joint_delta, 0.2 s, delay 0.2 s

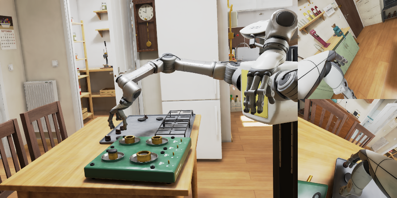R joints 94 57 -99 73 -109 72 -89, 753 -332 97, 0 0 -100, 65 -76 0, 70, tips 12 8 134, 26 94 136, 7 94 135, -11 43 71. L joints 40 129 -32 121 95 -62 58, 472 569 352, 0 -1 -100, -85 -53 0, 104, tips 9 10 133, 25 -112 135, 6 -113 135, -11 -113 131. Torso joints 588. Base. Camera 960 1299 539, -23 -96 -18, -97 25 -8

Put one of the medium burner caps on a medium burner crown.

R460528486489485489541499t500501500i500500500m500499500r500500500 L500500500500499500500500 B500500500
